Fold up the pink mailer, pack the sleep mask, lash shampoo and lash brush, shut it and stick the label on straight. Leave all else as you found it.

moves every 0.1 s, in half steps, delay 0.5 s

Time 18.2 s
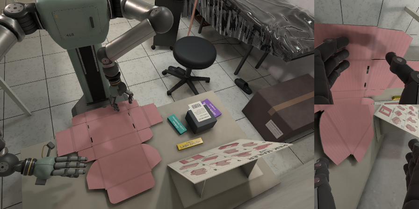C554 R436694300595532500532405499126t500425645i523574647m500574647r477574647e335646372 L468720403520596481590490542060t500541645i523463647m500462647r477462647e511609433

R501496502499502498500 Li500498500
hold
hold
hold
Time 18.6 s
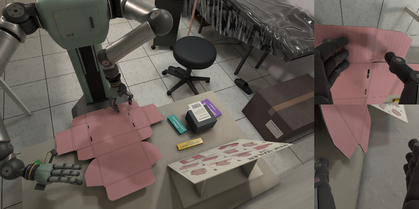C554 R435700297598515489515401498126t500425645i523574647m500574647r477574647e333661376 L468721403520596481590490542060t500540645i523462646m500462647r477462647e511610433

hold
R501498504 L501498504
hold
hold
R522498504499500491500 L501500502i500499501
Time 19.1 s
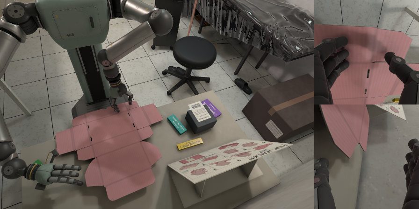C554 R435700297598514488514401498126t500425645i523574647m500574647r477574647e332662377 L468721403520596481590490542060t500540645i523462646m500462647r477462647e511610433

R545498506499500484500
R553500507498500482500
R548496506496500481500
R522486507496500473500 Li500501500
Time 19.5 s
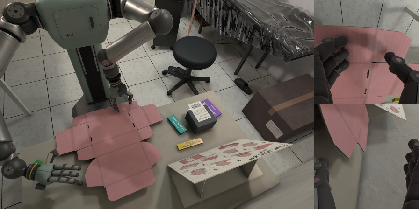C554 R435700297598514488514401498126t500425645i523574647m500574647r477574647e332662377 L468721404520596481590490542060t500540645i523461646m500462647r477462647e511610433

R495474506496500469500 L499496503i500501500
R486482505496500481500 L499478503
L500458500t500498500i500502500m500502500r500502500
L499458496498500504500t500499500i500500499m500501500r500501500e510470518
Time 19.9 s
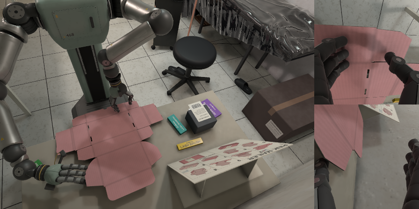C554 R445700298599501488501400499126t500425645i523574647m500574647r477574647e342668377 L468721403520596481590490542060t500540645i523461647m500462647r477462647e511610433

L496466491496500508500t500494499i500503499m500503499r500503499
L491474477494502516500t500499500i500502500m500501500r500501500
Rt500500499 L487480463490504524500t500496500i500505500m500504500r500504500
L487484453487504531500t500494500i500507500m500507500r500507500
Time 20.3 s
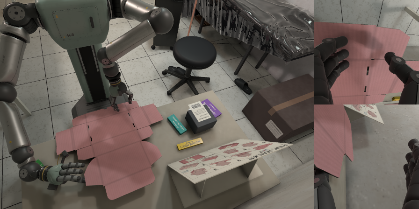C554 R444697298598487489487401502126t500424645i523574647m500574647r477574647e345673380 L468717403520596481590490542060t500540645i523462647m500462647r477462647e512607434

L488488450485504532500t500491500i500510500m500510500r500510500
L488490447485504532500t500489500i500511500m500510500r500510500
L488492447487504533500t500492498i500504499m500504499r500504499
L492496445487504533500t500499500i500501500m500501500r500501500e543542538
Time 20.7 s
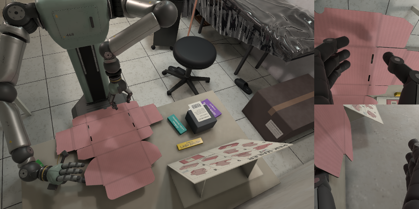C554 R444697298598486489487401502126t500425645i523574647m500574647r477574647e345673380 L466711398508597476591502541055t500537645i523465647m500465647r477465647e519605440

L496500445487504533500t500499500i500502500m500502500r500502500e534544532
L505506443487506533500t500497501i500504501m500504501r500504501e530550530
Rt500500501 L509514443488506532500
R499496503 L512522453489504527500t500496500i500504500m500504500r500504500
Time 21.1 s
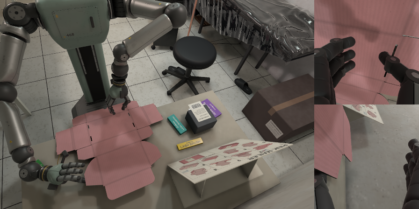C554 R444697298598487489487401502126t500424644i523574647m500574647r477574647e345673380 L463709386484593466589528536035t500527645i523475646m500475646r477475646e530612450

L510528469491502518500t500494499i500504499m500504499r500504499
L503528486t500487496i500508498m500508498r500508498
L499528498499500503500t500500501i500501500m500501500r500501500
L497528502t500503502
